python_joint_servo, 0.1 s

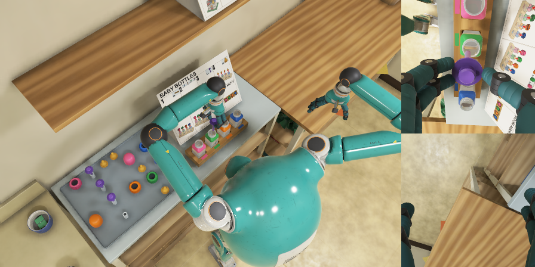R joints 84 146 -58 136 128 -96 -26, 151 -429 281, 0 -1 -100, 75 66 0, 126, tips 0 -75 146, 12 74 147, -12 74 147. L joints 113 38 -76 96 -69 90 94, 386 -13 235, -2 -1 -100, 98 21 -2, 31, tips 0 25 146, 12 -24 146, -12 -23 147. Torso joints 486. Base. Camera -221 445 1453, 41 -27 -87, -52 -85 2
right.servo_j([1.473, 2.545, -1.009, 2.365, 2.234, -1.668, -0.456])
right.gripper.move(0.126)
right.move_thumb(0.000, -0.075, 0.146)
right.move_index(0.012, 0.074, 0.147)
right.move_middle(-0.012, 0.074, 0.147)
left.servo_j([1.965, 0.659, -1.325, 1.677, -1.200, 1.573, 1.647])
left.gripper.move(0.031)
left.move_thumb(0.000, 0.025, 0.146)
left.move_index(0.012, -0.024, 0.146)
left.move_middle(-0.012, -0.023, 0.147)
torso.move(0.486)
base.move(0.000, 0.000, 0.000)

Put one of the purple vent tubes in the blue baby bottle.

right.servo_j([1.473, 2.545, -1.011, 2.365, 2.235, -1.667, -0.457])
left.servo_j([2.000, 0.471, -1.331, 1.447, -1.205, 1.586, 1.603])
left.gripper.move(0.016)
left.move_thumb(0.000, 0.022, 0.145)
left.move_index(0.012, -0.022, 0.146)
left.move_middle(-0.012, -0.021, 0.146)
